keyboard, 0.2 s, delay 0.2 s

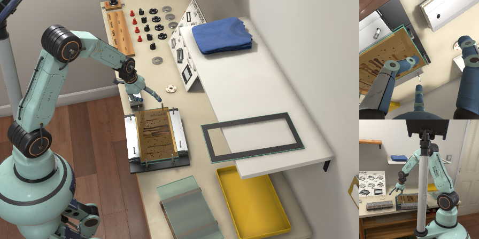R -208 1359 1404, 21 96 20, 70 -29 65, 99, tips 0 -8 147, 71 41 147, -71 41 146. Base. Camera 1491, -2 73 68, 100 3 0

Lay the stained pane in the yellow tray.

> d6 r1 s25 i2 q4 l2 x1
